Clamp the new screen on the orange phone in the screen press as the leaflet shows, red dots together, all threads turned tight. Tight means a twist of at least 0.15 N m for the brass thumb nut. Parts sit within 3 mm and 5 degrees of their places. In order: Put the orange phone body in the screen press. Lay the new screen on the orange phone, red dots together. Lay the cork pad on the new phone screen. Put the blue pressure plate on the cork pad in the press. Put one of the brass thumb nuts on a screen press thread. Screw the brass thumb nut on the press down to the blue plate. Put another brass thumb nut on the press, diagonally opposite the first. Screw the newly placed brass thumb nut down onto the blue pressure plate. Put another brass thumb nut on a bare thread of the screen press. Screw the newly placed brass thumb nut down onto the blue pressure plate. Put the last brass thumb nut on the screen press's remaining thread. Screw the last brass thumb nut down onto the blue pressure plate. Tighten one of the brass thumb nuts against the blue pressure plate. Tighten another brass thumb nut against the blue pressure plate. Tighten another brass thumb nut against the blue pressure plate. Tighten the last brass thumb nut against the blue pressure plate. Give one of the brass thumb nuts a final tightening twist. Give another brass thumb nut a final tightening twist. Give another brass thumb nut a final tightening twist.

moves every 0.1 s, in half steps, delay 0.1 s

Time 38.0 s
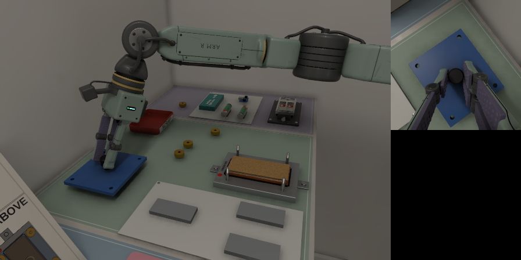C527 R453579381465591477445500583023e563538403

R573444499502540488500
R597480497500552485500e553486574
R610498495502562488500
R610500495501562490500
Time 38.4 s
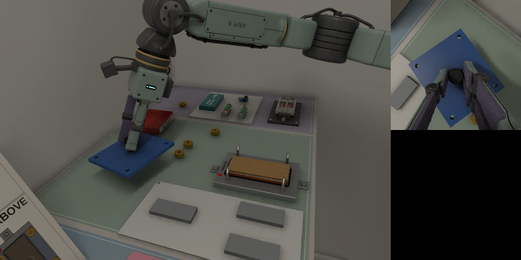C527 R472570380466594492480502598023e575531419

R614500494503564490500
R612500496502564492500
R612500496503564497500
R609498497504564499500
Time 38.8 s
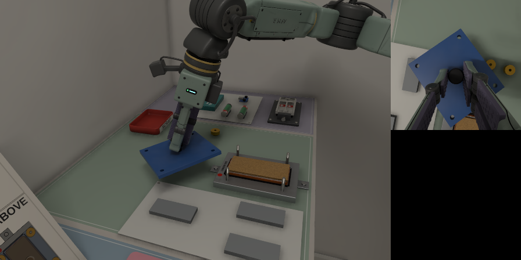C527 R493570379469595507521500598023e583526426

R612498496506564502500
R612498494507564504500e527476514
R612500494506564508500
R602502495505558510500
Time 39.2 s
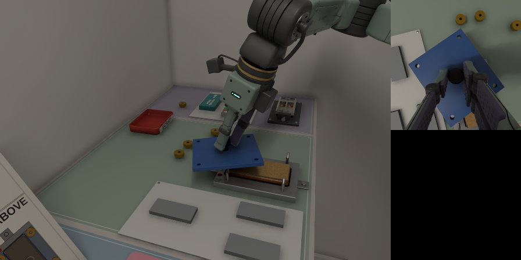C527 R517570378473593524563498578023e591520431

R578510498506544508500
R551516498505530506500
R523514499
R506504500500504500500
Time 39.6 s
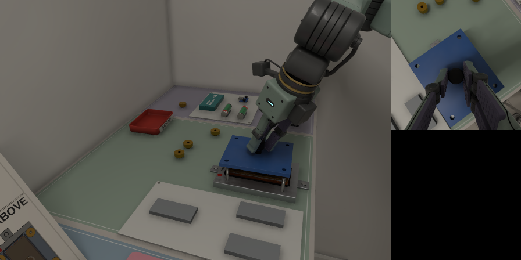C527 R531573378476590535582500557023e594517433

R500498500
hold
hold
R500500500
R500502500500502500500
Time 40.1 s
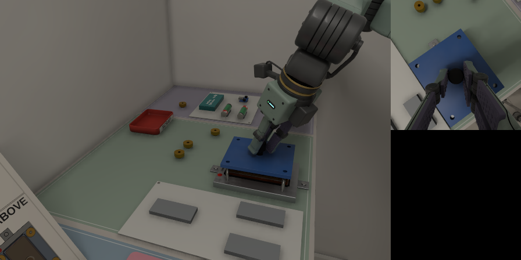C527 R531573378476591535583500556023e594517433

R500506500
R501506498
R501506498
R500508500
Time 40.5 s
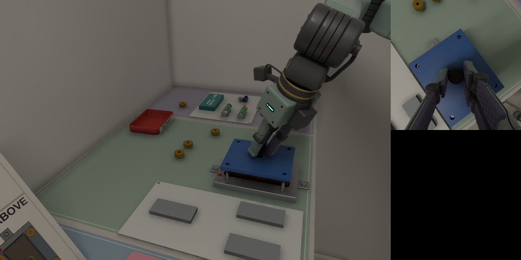C527 R531575378477591535583500556023e594518432

R500508500
R500508500
R501506498
R502506499
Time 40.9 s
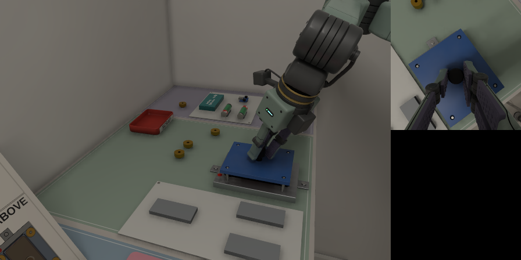C527 R531577378477591535583500556023e594519433

R502506501
R500508500
R500506500
R500504500
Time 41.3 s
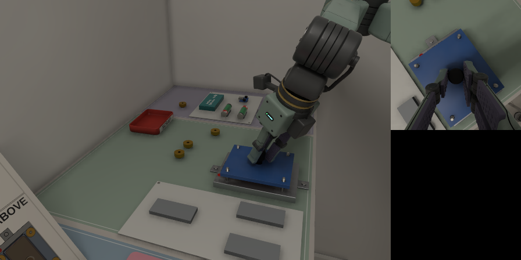C527 R531579378477591535583500556023e593520433

R500502500
R500502500
hold
hold
R500498500
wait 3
R500500500500500500518
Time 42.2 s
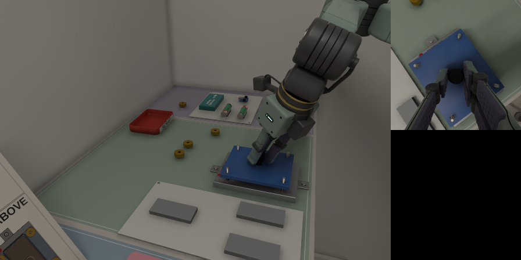C527 R531579378477591535583500556023e593520433

hold
hold
hold
hold
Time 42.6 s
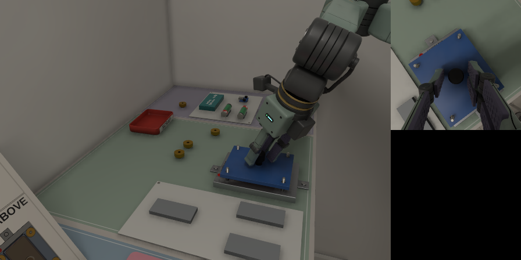C527 R531579378476591535583500556041e593520433

hold
R500492500
R500470500
R489456507500494500500
R463458520499484498500
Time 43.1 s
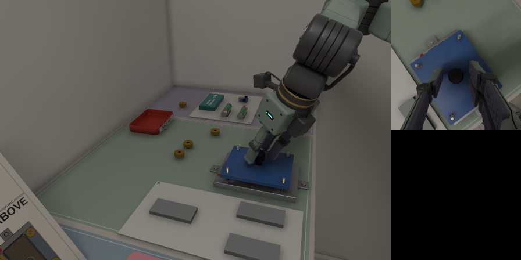C527 R531575378476591535583500556041e594517433

R438474532499474498500
R426496539498468499500
R421510541498466499500
R421516541498466499500
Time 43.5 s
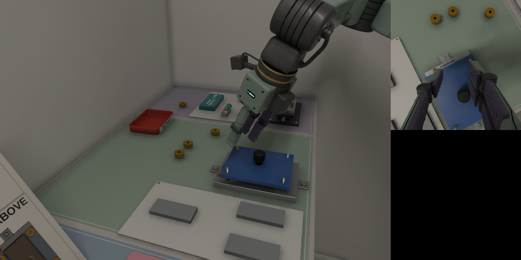C527 R518571385472591529571499571041e596520434

R421516541499464502500
R423516540501464502500
R428514539501468502500
R443512529499476502500
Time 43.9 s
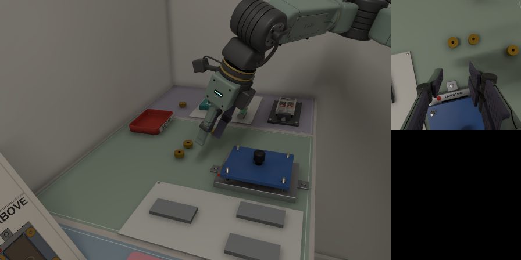C527 R502574393466592521550499586041e594525435

R461508520501482504500
R483504508
hold
R500500500500500500500
